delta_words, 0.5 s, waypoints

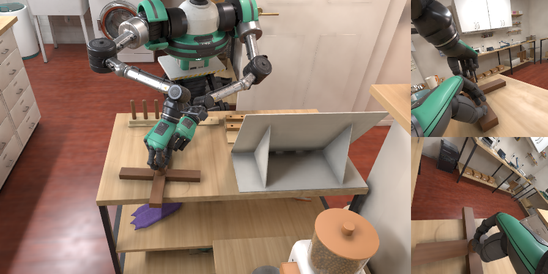R -112 692 770, 0 100 -1, -57 -1 -82, 7, tips 20 40 121, 22 55 122, 7 70 126, -10 43 56, -22 42 51. L -121 719 870, -55 78 -30, 12 43 90, 6, tips 17 -36 125, 24 -57 125, 6 -57 125, -10 -40 66, -22 -39 59. Base. Camera 757, 2 61 80, 100 -3 0

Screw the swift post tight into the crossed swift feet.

R left 8 down 1 away 3 tipaway 1 ccw 4 open 21t497484502i501515502m500508499r500499503l501498502 L right 1 down 9 near 1 tipright 1 open 9t490510501i500501500m500500500r500500500l500500500 B500500500
